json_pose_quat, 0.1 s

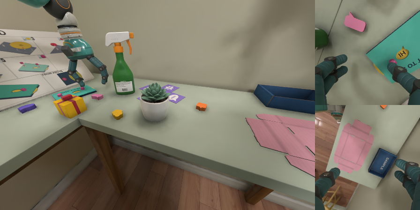R 364 -376 305, 0 0 -100, 100 3 0, 100, tips 0 -59 146, 12 58 146, -12 58 147. L 624 214 43, 0 -12 -99, -4 99 -12, 72, tips 0 45 145, 12 -44 147, -12 -44 147. Base. Head -6 31. Camera 184 -9 184, 85 -8 -52, -10 -100 0
{"right": {"position": [0.364, -0.376, 0.305], "rotation": [0.000, -0.697, -0.717, 0.000], "gripper": 0.100, "thumb": [0.000, -0.059, 0.146], "index": [0.012, 0.058, 0.146], "middle": [-0.012, 0.058, 0.147]}, "left": {"position": [0.624, 0.214, 0.043], "rotation": [0.001, -0.018, 0.998, -0.059], "gripper": 0.072, "thumb": [0.000, 0.045, 0.145], "index": [0.012, -0.044, 0.147], "middle": [-0.012, -0.044, 0.147]}, "base": [0.000, 0.000, 0.000], "head": [-0.098, 0.549]}

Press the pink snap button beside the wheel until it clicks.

{"right": {"gripper": 0.101, "index": [0.012, 0.059, 0.146]}, "left": {"position": [0.623, 0.213, 0.037], "rotation": [0.002, -0.017, 0.998, -0.066]}}
